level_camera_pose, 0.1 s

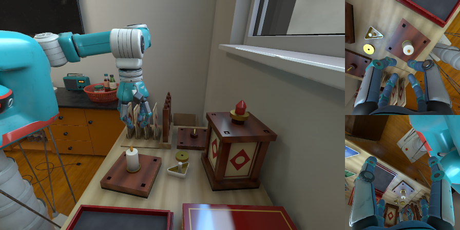R -376 85 254, 0 100 0, 25 0 97, 126, tips 0 -73 123, 72 0 123, 0 72 123, -72 0 123. L -107 233 434, 0 100 1, -40 1 -92, 32, tips 0 22 123, 25 0 123, 0 -23 123, -25 0 123. Base. Camera 427, 1 43 90, 100 -2 0
R406521314500600500525500597126t500500500i500500500m500500500r500500500 L473558358500600501460501408032t500500500i500500500m500500500r500500500 B500500500

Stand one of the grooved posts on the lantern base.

L479553368500600501470501405026t500496499i495500498m500505499r505500498
